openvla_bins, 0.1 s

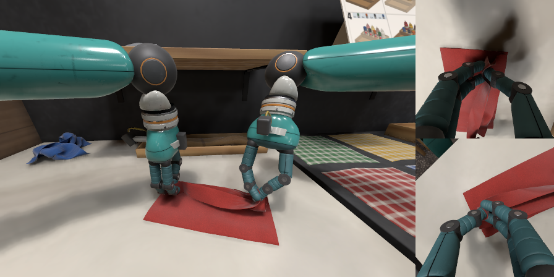R 99 102 266, -21 98 0, -83 -18 52, 0, tips 0 -2 145, 12 2 146, -12 4 147. L -81 107 318, 1 89 45, 17 -45 88, 0, tips 0 8 146, 12 -7 148, -12 -5 147. Base. Head -5 22. Camera 250, 0 -93 -38

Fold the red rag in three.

128 128 128 122 127 130 0 128 128 128 128 128 128 128 128 128 127 128 128 128 128 128 0 128 128 128 128 128 128 128 128 128 128 128 128 128 128
